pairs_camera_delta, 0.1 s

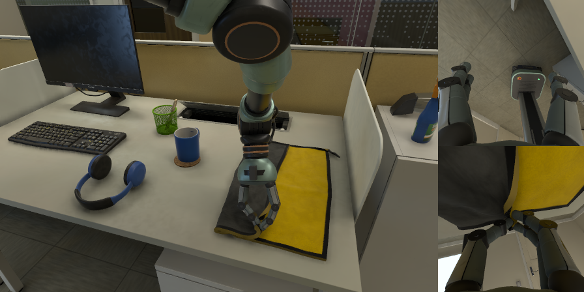R 93 175 636, 5 100 0, 94 -5 -35, 0, tips 0 -5 145, 12 9 146, -12 10 146. L -881 81 652, 3 86 51, 89 -25 37, 126, tips 0 75 145, 12 -74 147, -12 -74 147. Camera 1272, -3 -86 -52

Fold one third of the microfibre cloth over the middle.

R: position x=+4 y=+10 z=+4 rotation rx=+2.1 ry=-1.3 rz=+0.4 thumb thumb_x=+0 thumb_y=+15 thumb_z=-8 index index_x=+0 index_y=-12 index_z=-5 middle middle_x=+0 middle_y=-10 middle_z=-4 | L: position x=+0 y=+0 z=+0 rotation rx=+0.1 ry=+0.0 rz=+0.0
